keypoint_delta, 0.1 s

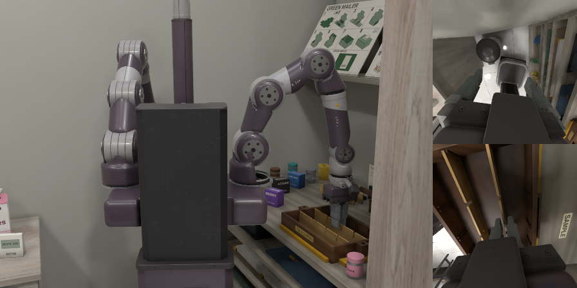R 370 556 1339, 0 100 0, 93 0 36, 14. L -259 472 1695, 0 100 0, 100 0 2, 94. Base. Camera 605, 0 22 97, 100 1 0

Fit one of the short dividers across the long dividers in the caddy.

R498474516500501500500501500 L500500500499500500499500500 B500500500
